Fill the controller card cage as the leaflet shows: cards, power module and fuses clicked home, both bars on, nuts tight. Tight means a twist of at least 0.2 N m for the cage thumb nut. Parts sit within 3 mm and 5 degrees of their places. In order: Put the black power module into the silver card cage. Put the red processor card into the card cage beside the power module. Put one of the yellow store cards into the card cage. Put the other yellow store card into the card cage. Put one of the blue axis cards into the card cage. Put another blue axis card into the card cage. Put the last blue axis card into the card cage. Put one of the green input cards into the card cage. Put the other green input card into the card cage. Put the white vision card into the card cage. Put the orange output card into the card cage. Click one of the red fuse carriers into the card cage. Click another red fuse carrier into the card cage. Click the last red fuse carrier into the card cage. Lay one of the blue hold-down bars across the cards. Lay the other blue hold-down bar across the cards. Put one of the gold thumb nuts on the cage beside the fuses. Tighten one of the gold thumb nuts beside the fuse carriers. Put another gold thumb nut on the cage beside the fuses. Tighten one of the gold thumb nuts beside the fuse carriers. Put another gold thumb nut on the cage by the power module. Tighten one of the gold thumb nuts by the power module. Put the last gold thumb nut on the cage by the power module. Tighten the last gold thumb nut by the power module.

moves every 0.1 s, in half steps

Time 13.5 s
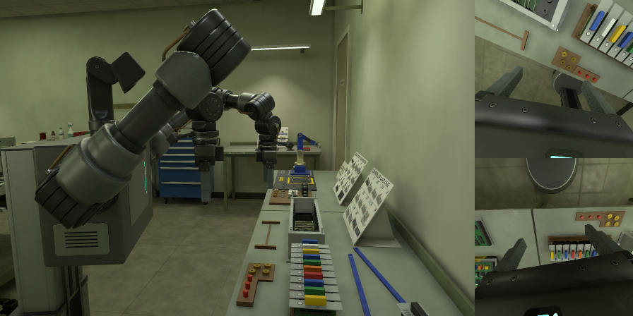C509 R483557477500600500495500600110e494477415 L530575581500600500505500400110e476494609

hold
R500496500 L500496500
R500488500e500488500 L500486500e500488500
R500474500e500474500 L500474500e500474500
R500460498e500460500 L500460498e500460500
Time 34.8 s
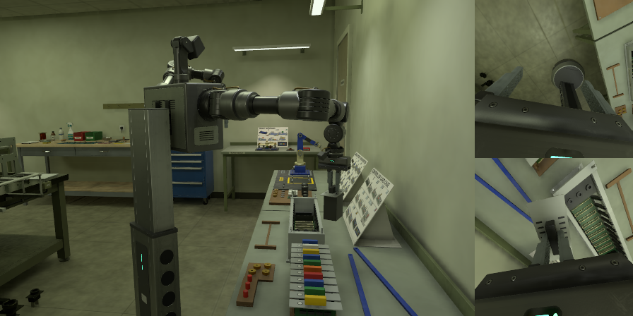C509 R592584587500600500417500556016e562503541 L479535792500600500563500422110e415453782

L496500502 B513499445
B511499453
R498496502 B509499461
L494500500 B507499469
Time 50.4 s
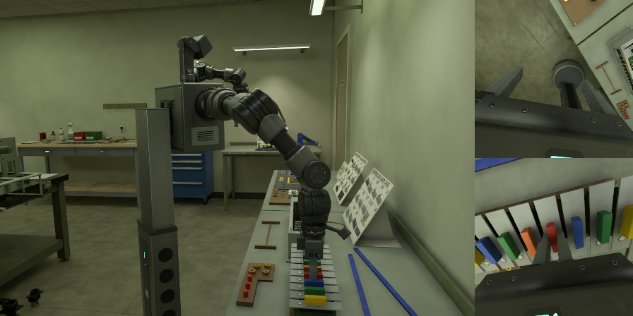C509 R553623493500600500484500401014e515506506 L507535787500600500550500413110e446453787

hold
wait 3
R500468500
R500432502e457476486
R498400500e441466483
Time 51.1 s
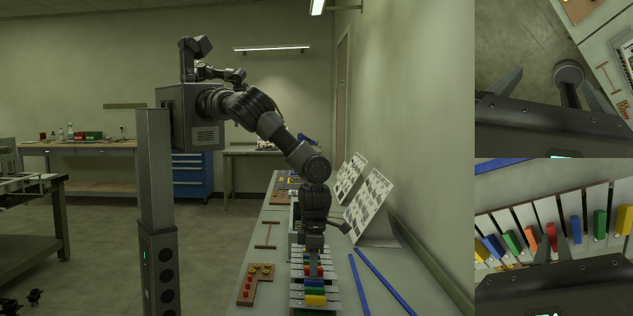C509 R554617493500600500484500401013e511504504 L507535786500600500550500413110e446453787

R498384500e443460487
R498376502e449456490
R501380514e458454494
R506412548e474470497
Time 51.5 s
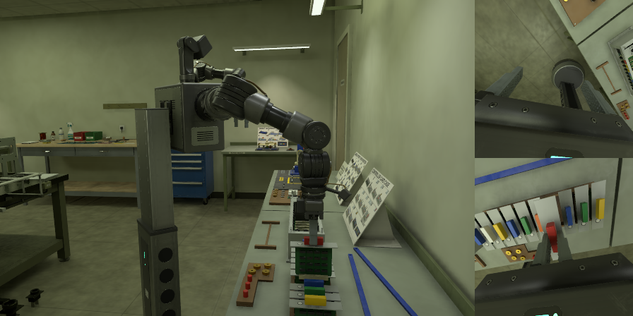C509 R553594494500600500484500401013e500495502 L507535787500600500550500413110e446453787

R514446585e496476500
R517476611e522486505
R518492621e534492506
R516500623e542506508
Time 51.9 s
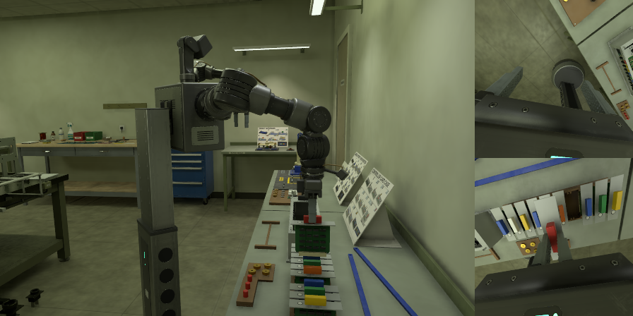C509 R556587513500600500484500401013e503492503 L507535787500600500550500413110e446453787

R518500623
R518498621e567506517
R518500621
R516500621
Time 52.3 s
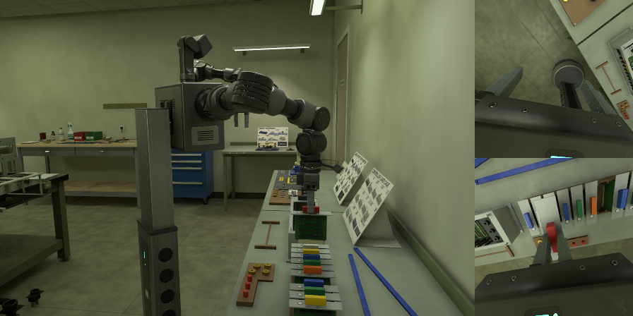C509 R560587537500600500484500401013e515494506 L507535786500600500550500413110e446453787

R518500621
R516500621
R518500621
R518500621
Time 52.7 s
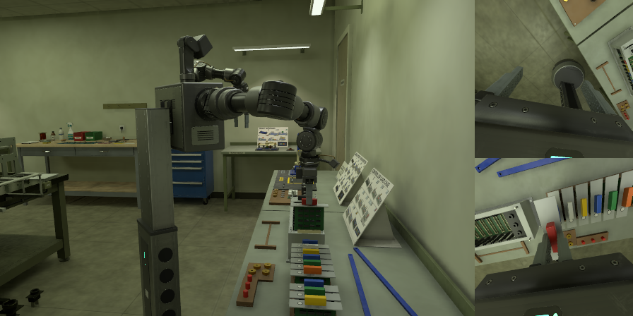C509 R563587562500600500484500401013e533500513 L507535787500600500550500413110e446453787

R518498623
R516500623e606528583
R518500623e603510593
R520498621e599496605
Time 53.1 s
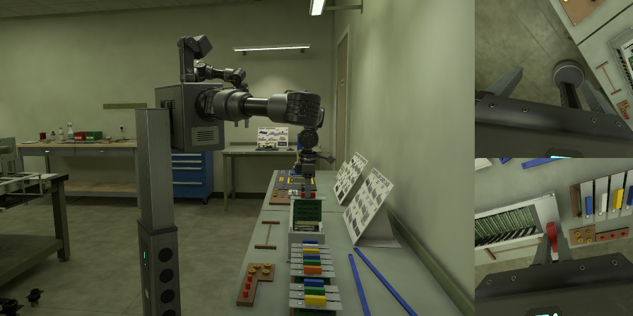C509 R567587586500600500484500401013e554506530 L507535786500600500550500413110e446453787

R516498621e589488610
R516498621e582474616
R516498621e574458625 Le498500500
R516498619e562448627
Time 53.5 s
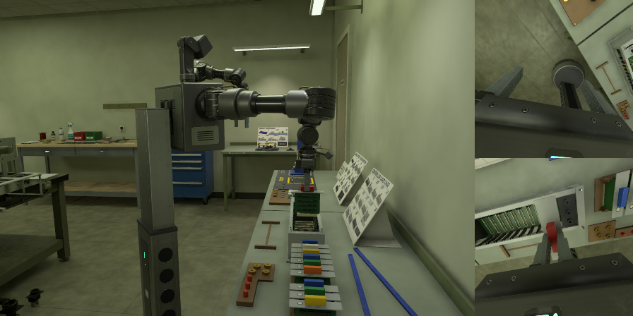C509 R571587610500600500484500401013e571501553 L507535787500600500550500413110e446453787

R518498621e550446632
R518498621e538464630
R518498621e528482623
R516498621
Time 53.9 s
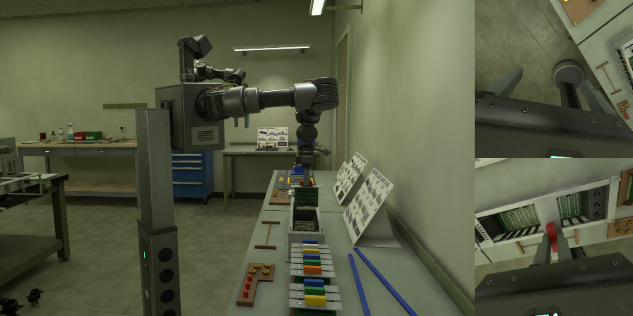C509 R574587634500600500484500401013e579493579 L507535787500600500550500413110e446453787

R518498621
R518500619
R518498621
R516500621
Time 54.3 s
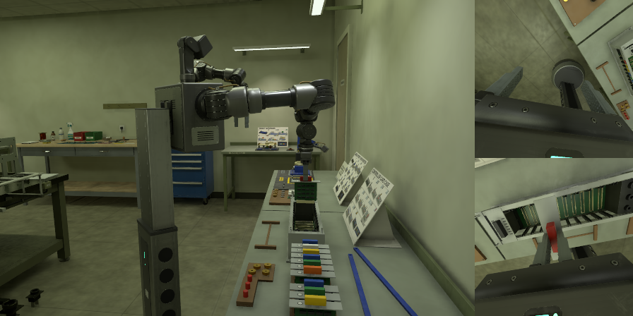C509 R578587658499600500484500401013e580494603 L507535787500600500550500413110e446453787

R516500623
R516502619
R516510613
R512530582
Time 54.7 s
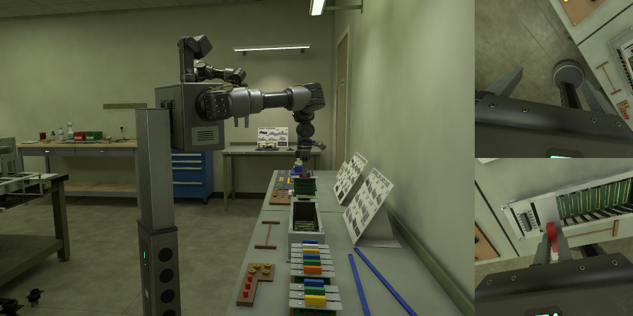C509 R581588682499600500484500401013e576496626 L507535787500600500550500413110e446453787

R508544544
R505536512
hold
hold
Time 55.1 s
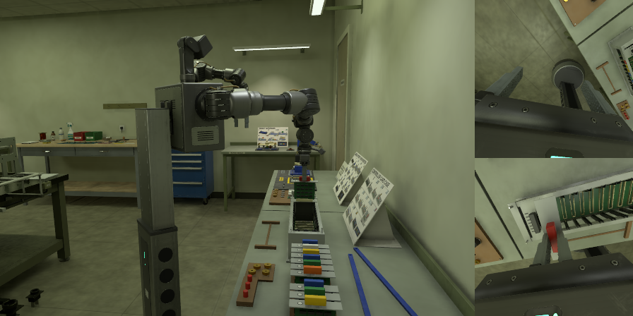C509 R582594688500600500484500401013e574501633 L507535787500600500550500413110e446453787

hold
hold
R500500502
R500502500
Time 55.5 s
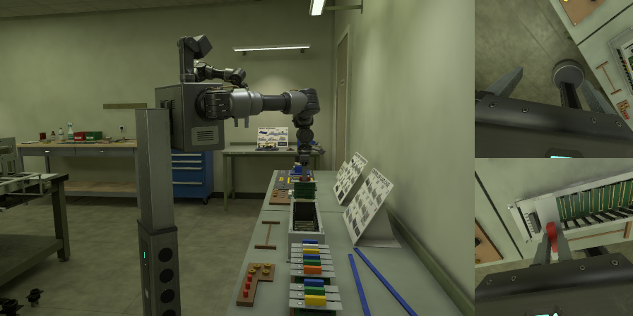C509 R582594688500600500484500401013e574501632 L507535787500600500550500413110e446453787

R500514500e496504504
R500524500e498512508
R500532500e496518508
R500536502
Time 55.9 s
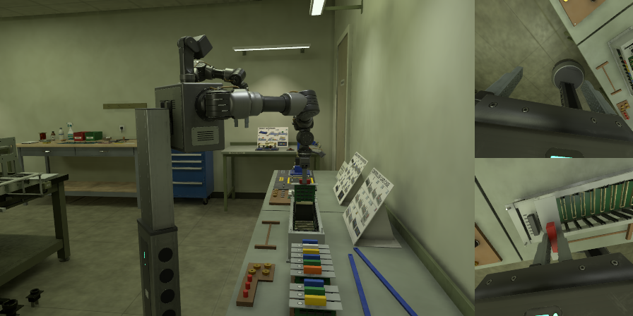C509 R582598688500600500484500401013e573503634 L507535787500600500550500413110e446453787

R500548500
R498564500
R500574498
R500576500
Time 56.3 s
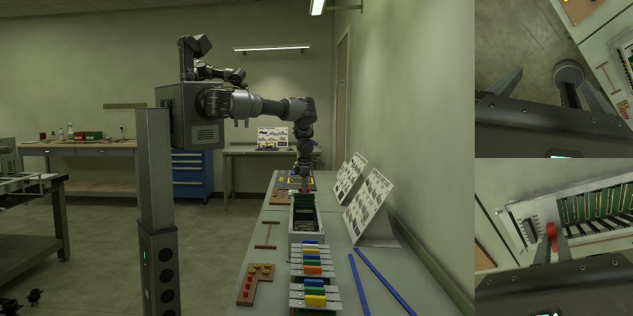C509 R582610688500600500484500401013e571511636 L507535787500600500550500413110e446453787

R500562500
R500546500
R500536498
R500530498
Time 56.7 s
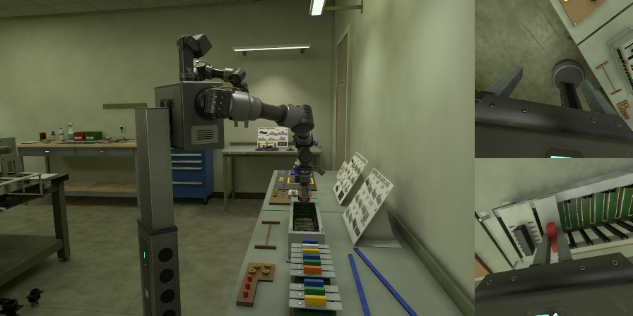C509 R582620688500600500484500401013e569518638 L507535787500600500550500413110e446453787

R500526500
R500526500
hold
hold
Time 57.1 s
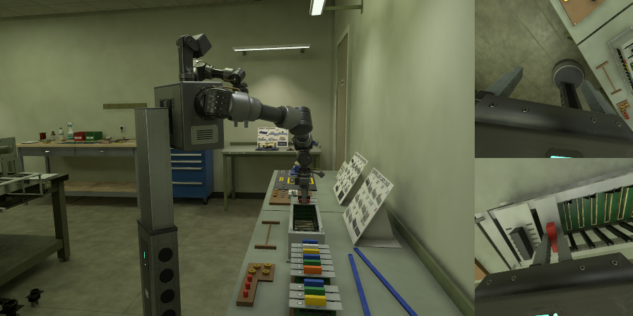C509 R582622688500600500484500401014e568520639 L506535786500600500550500413110e446453787

hold
hold
R502508498
R502498498
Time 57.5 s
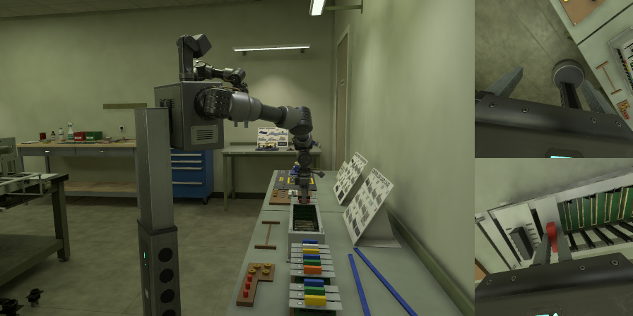C509 R582622688500600500484500401013e568520639 L506535786500600500550500413110e446453787

R502496498
hold
hold
hold
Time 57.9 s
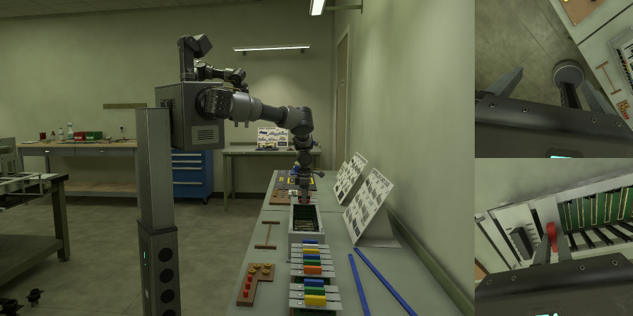C509 R582622688500600500484500401013e569520638 L507535787500600500550500413110e446453787

hold
R500498500500500500515
R500500500
hold
hold
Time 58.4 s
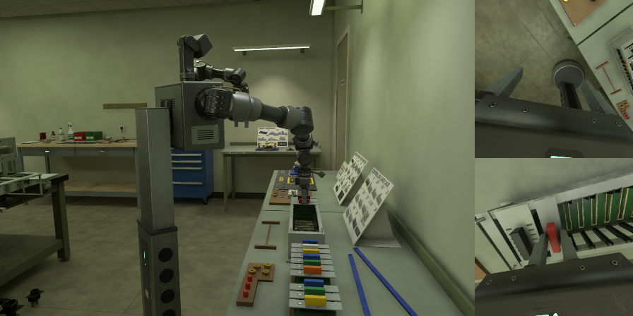C509 R582622688500600500484500401028e569520638 L507535787500600500550500413110e446453787

hold
hold
R498500500
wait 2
R500500500
hold
R500484498
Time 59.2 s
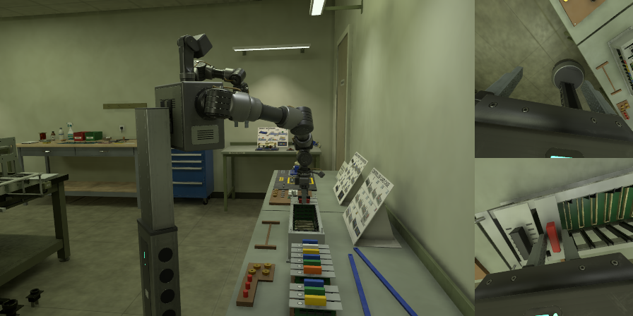C509 R582622688500600500484500401028e569520638 L507535787500600500550500413110e446453787

R500454496
R497436474
R491442438
R487464405
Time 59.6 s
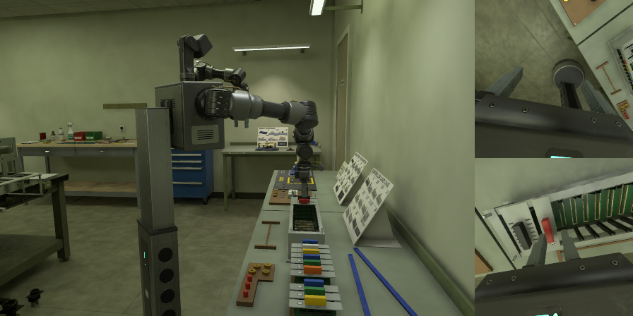C509 R581612683501600500484500401028e574513630 L507535787500600500550500413110e446453787

R484482387
R482496381
R482500383e521486391
R482502385
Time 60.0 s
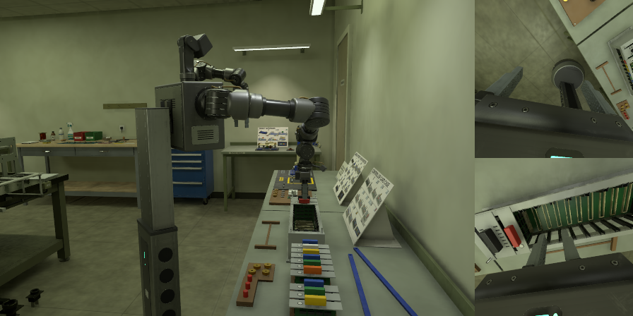C509 R578610660501600501484501401028e580510608 L507535786500600500550500413110e446453787

R482500385
R484500385
R484500383
R484502381
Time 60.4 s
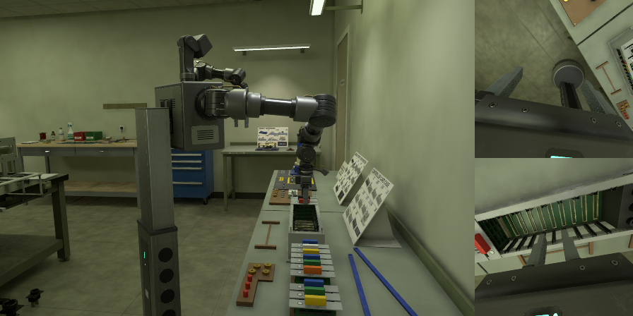C509 R575610638500600500484501401028e580509586 L507535787500600500550500413110e446453787

R482502383
R482500383
R482500383e465492390
R482500383e459486390
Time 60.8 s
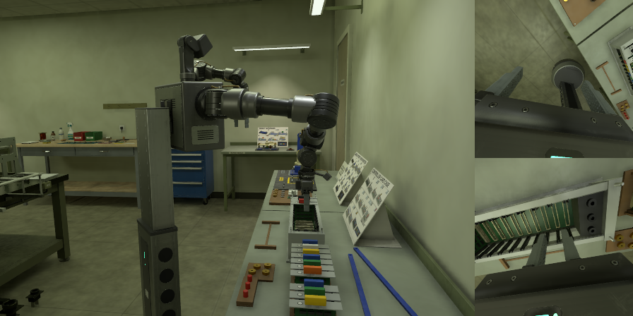C509 R571610614500600500484500401028e575508563 L507535787500600500550500413110e446453787

R484500385
R482500383
R484500383
R482500383
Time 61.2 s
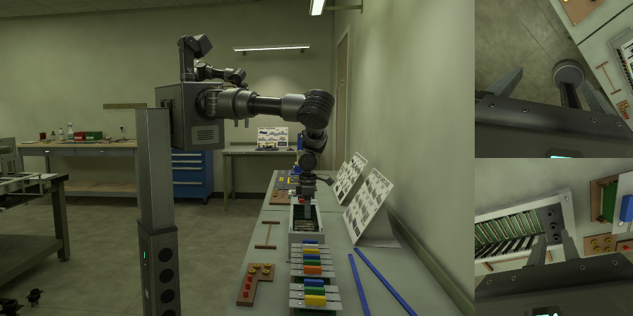C509 R568610591500600500484500401028e563506541 L507535787500600500550500413110e446453787

R484500383
R482500383
R482500385
R482500383
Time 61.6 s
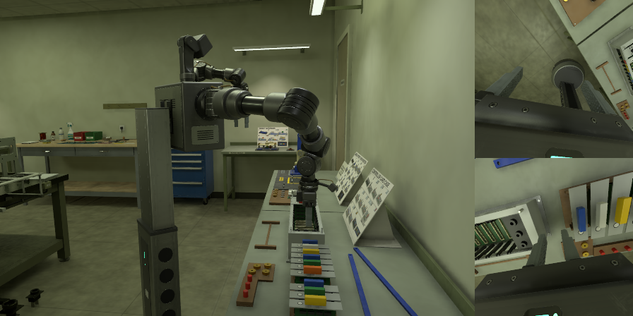C509 R565610568500600500484500401028e545505522 L507535787500600500550500413110e446453787

R484500383
R484500383
R484500385
R485508401e428500467
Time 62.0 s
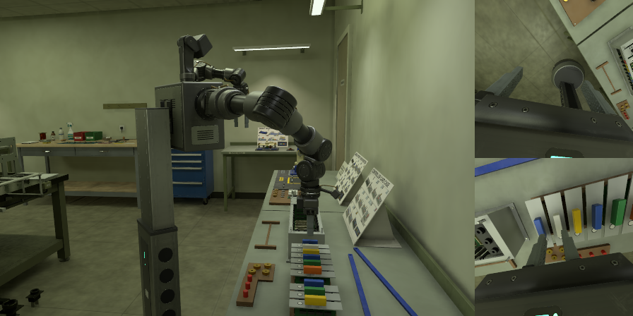C509 R562610545500600501484500401028e527504510 L507535787500600500550500413110e446453787

R490524428
R496528462
R499518482498498500500
hold
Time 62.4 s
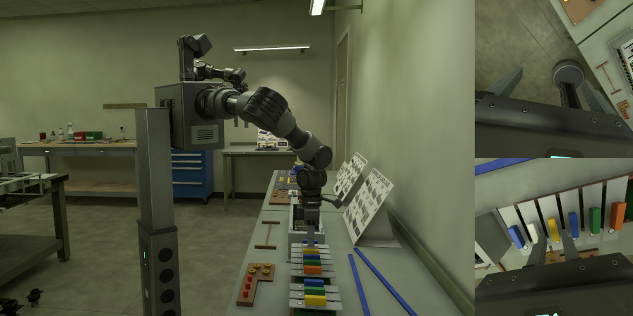C509 R560615534500600500485500401028e522504508 L507535786500600500550500413110e446453787

R500500502
hold
R498502500
R500518500
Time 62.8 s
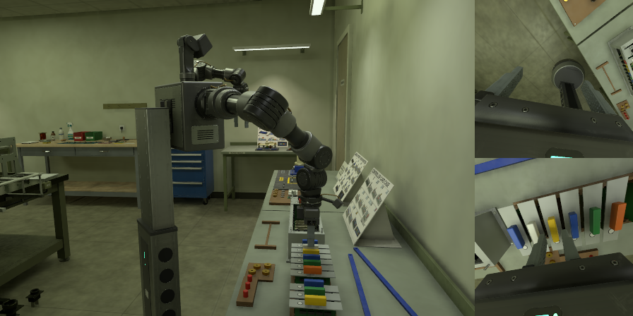C509 R560615535500600500485500401028e523504508 L507535787500600500550500413110e446453787

R502534502500502500500e535498514
R502542502e541496518
R500540502e537500518
R500524500
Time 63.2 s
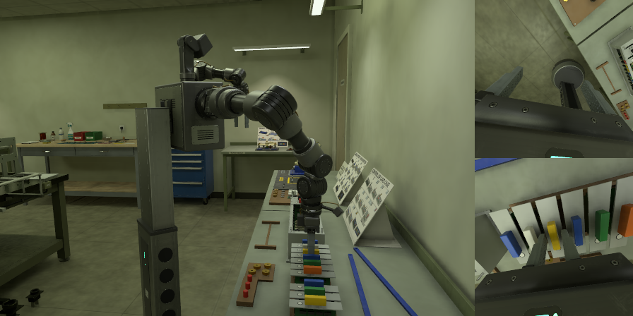C509 R560622535500600500484500401028e529504512 L507535787500600500550500413110e446453787

hold
hold
R498500500500500500472
hold
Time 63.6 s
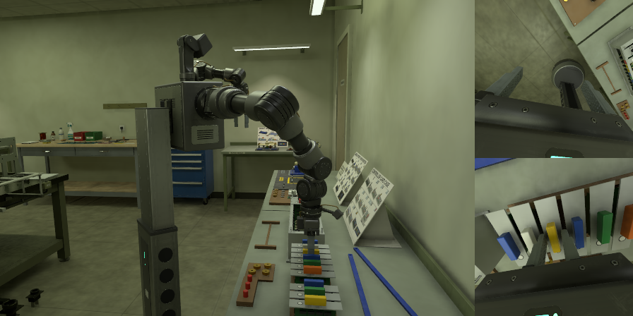C509 R560623535500600500484500401028e530504512 L507535786500600500550500413110e446453787

hold
hold
hold
hold
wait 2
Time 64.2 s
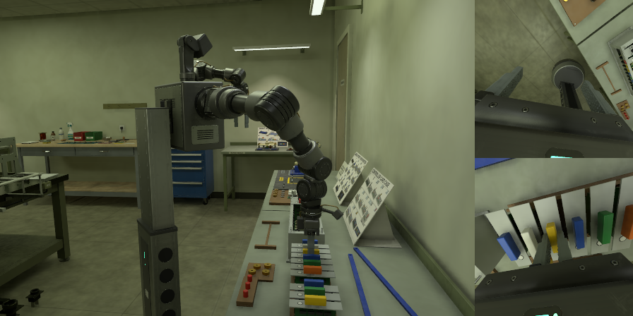C509 R560623535500600500484500401014e530504512 L507535787500600500550500413110e446453787

R500466500
R500432500
R500402500
R498388502
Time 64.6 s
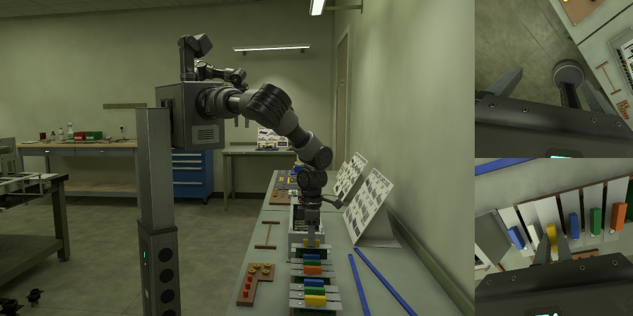C509 R560612535500600500484500401013e523502508 L507535787500600500550500413110e446453787

R500378504500500500500
R503382512
R508410544e504480502 Le500502500
R512444582e547488518
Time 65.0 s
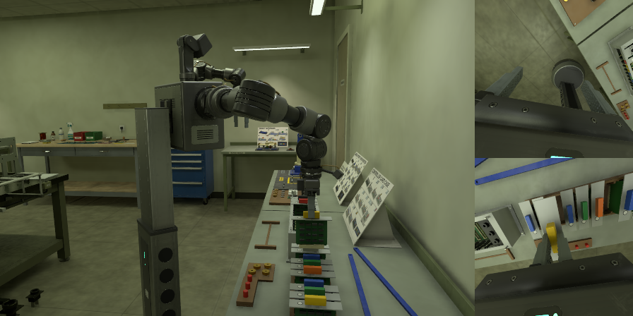C509 R561590538501600500484500401013e515498506 L507535786500600500550500413110e446453787

R515476609e578504530
R520492621
R518500623
R516500621
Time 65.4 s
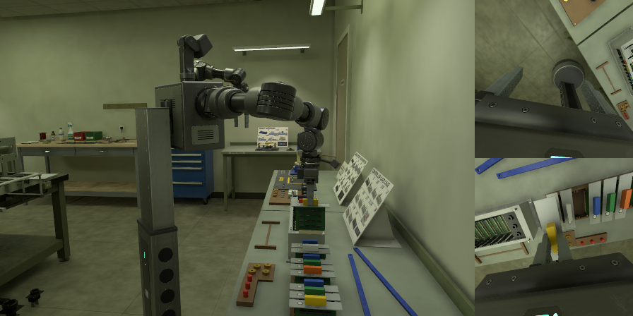C509 R564587560500600500484500401013e533500513 L507535787500600500550500413110e446453787

R514498621
R516498621
R516500621e600510589
R518500621e597494599
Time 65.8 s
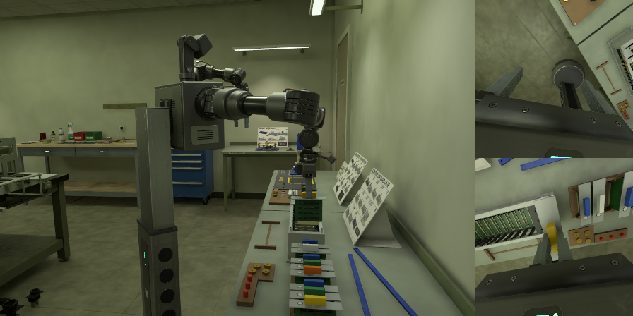C509 R567587584500600500484500401013e553504529 L507535786500600500550500413110e446453787

R518498621e591478608
R516498619e584468616
R516498621e574456625
R516498619e562460629
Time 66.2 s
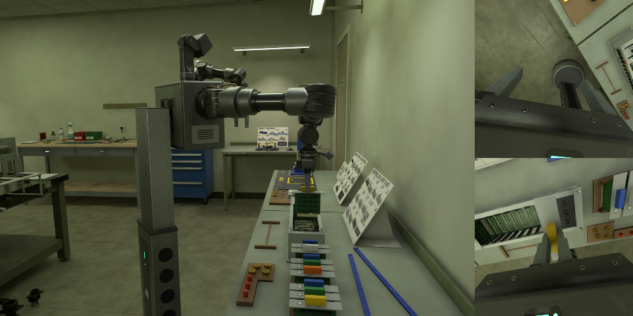C509 R571587609500600500484500401013e570499552 L507535787500600500550500413110e446453787

R516498617e550464626
R516498619e540468626
R518498621e530478629
R518500621e522494619
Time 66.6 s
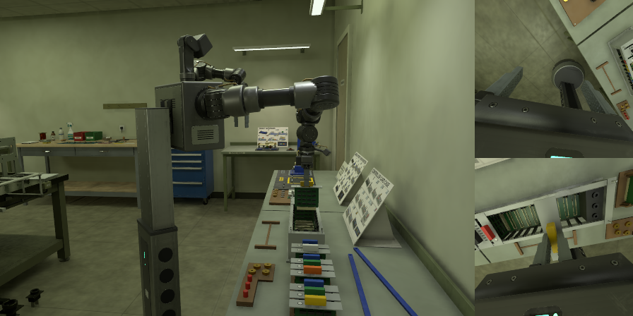C509 R574587632500600500484499401013e579493578 L507535787500600500550500413110e446453787

R516498621e514500615
R514498619e506502616
R516498619e499502612
R516500619e492504615
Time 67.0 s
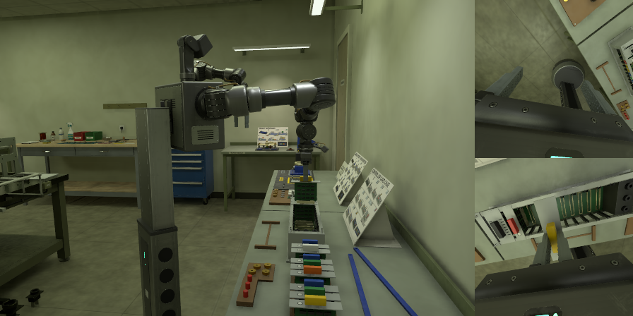C509 R578587656500600500484500401013e580493601 L507535787500600500550500413110e446453787

R516504617e485506613
R516510613
R512528580
R506544544
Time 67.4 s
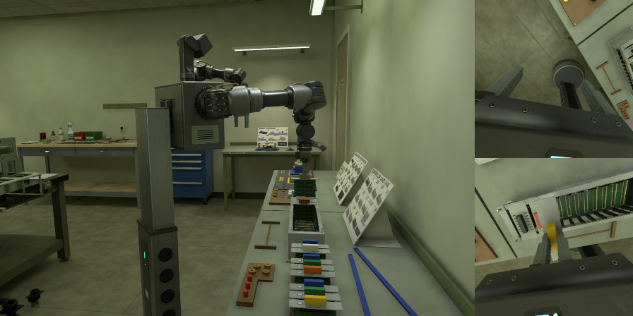C509 R580590678499600500484499401013e577495622 L507535787500600500550500413110e446453787

R503536512
R502516500
hold
hold
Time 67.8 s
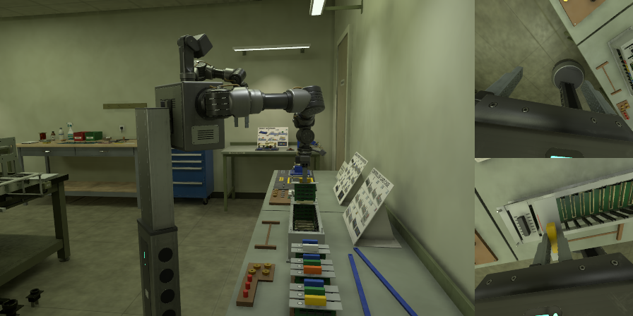C509 R581595679500600500484500401013e576499625 L507535786500600500550500413110e446453787

hold
hold
R498512500
R498526498
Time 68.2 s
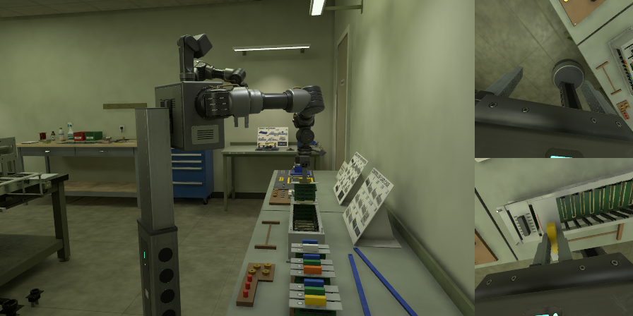C509 R581595680500600500484500401013e576499625 L507535787500600500550500413110e446453787

R496536496
R498538498
R500548500
R500562500
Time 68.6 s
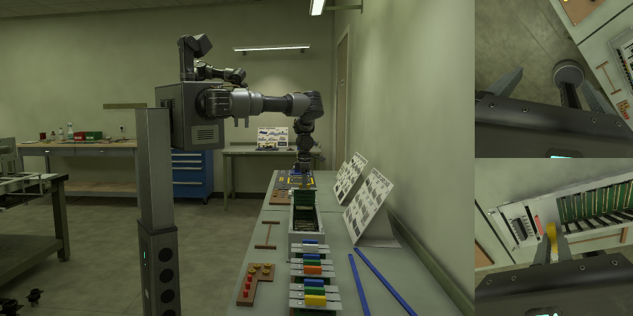C509 R580603679500600500484500401013e576505626 L507535787500600500550500413110e446453787

R500574500
R500576500
R500564498
R498546498
